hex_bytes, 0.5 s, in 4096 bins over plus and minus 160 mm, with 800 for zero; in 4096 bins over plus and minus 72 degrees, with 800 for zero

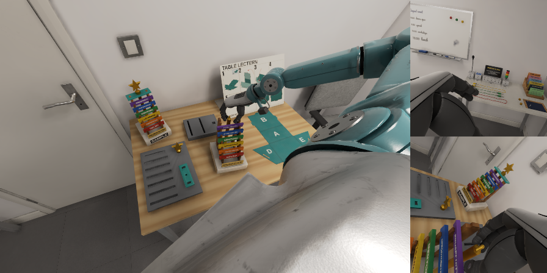R 108 460 466, 0 100 1, -90 -1 43, 25, tips 14 30 124, 21 72 125, 5 69 125. L -593 135 -139, -61 64 46, 63 4 77, 96, tips 15 12 123, 21 -106 124, 4 -106 125. Base. Head -42 51. Camera 1480, 0 77 63, 100 0 0

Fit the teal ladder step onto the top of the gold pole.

7E284D7F0800800800CB180880A7FF7FF7B88027FE7EF7FF800800800800800800000800800800800800800800800800800800800800800
